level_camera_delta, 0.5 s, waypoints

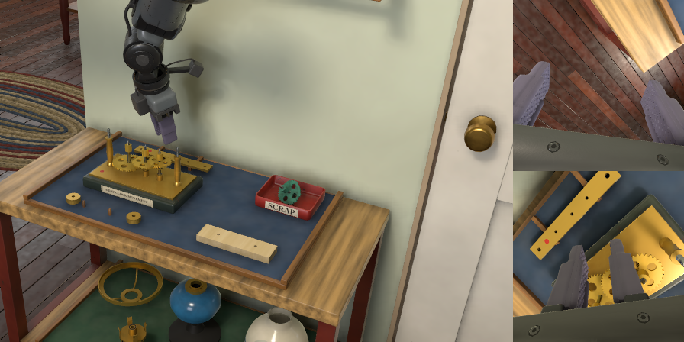R -147 599 1188, 15 95 28, 55 16 -82, 25. L -516 506 1271, 14 99 -7, 30 -11 -95, 94. Base. Camera 723, 3 50 87, 100 -6 0

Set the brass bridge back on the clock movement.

R505554566484595529500 L500500500 B500500500
